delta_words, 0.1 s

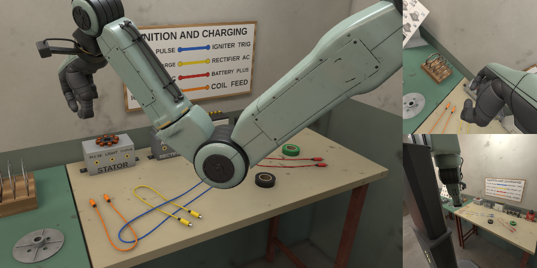R -271 279 699, -1 100 0, -61 -1 79, 15, tips 22 32 129, 23 80 130, 8 52 90, -13 48 80. Base. Camera 562, 0 42 91, 100 -1 0

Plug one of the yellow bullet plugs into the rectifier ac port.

R right 44 down 39 away 1 ccw 10 open 1t500500500i500500500m500500501r500500501 B500500500
